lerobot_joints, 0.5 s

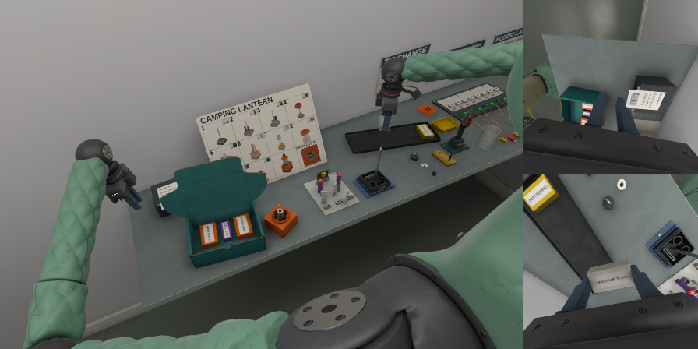R joints 83 59 -100 94 84 -74 -18, 796 -438 1038, 1 -1 -100, -81 58 -1, 67. L joints 42 53 -34 89 72 -100 -79, 802 493 1082, -3 -17 -99, 98 -18 0, 20. Torso joints 887. Base. Camera 22 327 1805, 68 -22 -70, -40 -91 -10
{"right_j1.pos": 83.2, "right_j2.pos": 59.3, "right_j3.pos": -100.4, "right_j4.pos": 94.5, "right_j5.pos": 84.2, "right_j6.pos": -73.6, "right_j7.pos": -17.9, "right_grip.pos": 61, "left_j1.pos": 42.3, "left_j2.pos": 53.0, "left_j3.pos": -34.4, "left_j4.pos": 89.1, "left_j5.pos": 72.4, "left_j6.pos": -100.3, "left_j7.pos": -79.1, "left_grip.pos": 18, "t1.pos": 886.6, "forward.pos": 0.0, "left.pos": 0.0, "turn_left.pos": 0.0}

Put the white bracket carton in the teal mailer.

{"right_j1.pos": 82.7, "right_j2.pos": 53.6, "right_j3.pos": -100.7, "right_j4.pos": 105.5, "right_j5.pos": 80.5, "right_j6.pos": -75.4, "right_j7.pos": 18.8, "right_grip.pos": 58, "left_j1.pos": 42.3, "left_j2.pos": 53.1, "left_j3.pos": -34.4, "left_j4.pos": 89.2, "left_j5.pos": 72.5, "left_j6.pos": -100.3, "left_j7.pos": -79.0, "left_grip.pos": 18, "t1.pos": 885.6, "forward.pos": 0.1, "left.pos": 0.0, "turn_left.pos": 0.0}
